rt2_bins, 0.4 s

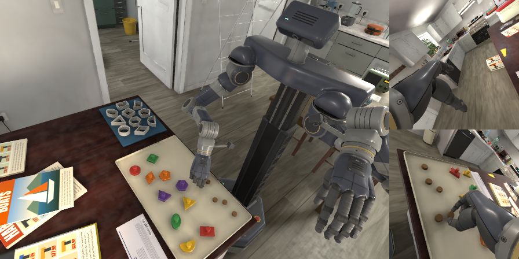R 442 13 25, 1 1 -100, 75 66 2, 8, tips 15 29 124, 15 62 126, 6 43 72, -10 40 64, -21 39 58. L 490 382 409, 40 15 -91, -85 -31 -42, 96, tips 15 12 123, 21 -106 124, 4 -106 125, -13 -107 122, -28 -104 102. Base. Camera 880 356 821, -53 -52 -67, -77 63 12

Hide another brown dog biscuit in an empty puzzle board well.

0 137 83 155 127 129 116 255 128 128 128 128 128 128 128 128 128 128 128 128 128 128 128 128 128 128 128 128 128 0 128 128 128 128 128 128 128 128 128 128 128 128 128 128 128 128 128 128
